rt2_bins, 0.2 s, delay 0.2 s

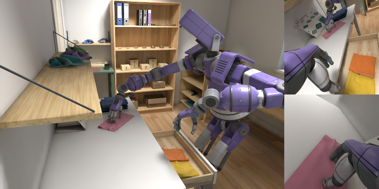R 627 -213 818, 0 0 -100, 65 76 0, 58, tips 15 10 124, 21 83 125, 4 84 125, -13 83 122. L 355 270 962, 0 0 -100, -64 76 0, 55, tips 15 -12 125, 21 -82 125, 4 -82 125, -13 -82 122. Base. Camera 806 1067 1460, -25 -91 -33, -96 26 2

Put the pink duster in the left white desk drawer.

0 128 128 129 128 128 128 100 128 128 128 128 128 128 127 128 128 128 128 128 128 128 128 128 128 128 110 128 128 128 128 128 128 128 128 128 128 128 128 128 128 128
